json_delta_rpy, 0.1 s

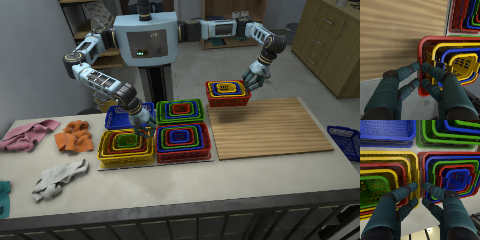R 547 -11 125, 0 26 -97, 1 97 26, 7, tips 19 -11 131, 19 11 131, -19 11 131, -19 -11 131. L 361 476 186, 0 -34 -94, 0 -94 34, 0, tips 19 7 130, 19 -7 130, -19 -7 130, -19 7 130. Base. Camera 1191 114 806, -72 2 -70, 7 100 -5

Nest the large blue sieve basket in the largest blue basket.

{"right": {"position": {"x": -0.1, "y": 5.0, "z": -1.9}, "rotation": {"roll": 0.6, "pitch": 0.0, "yaw": 0.1}}}
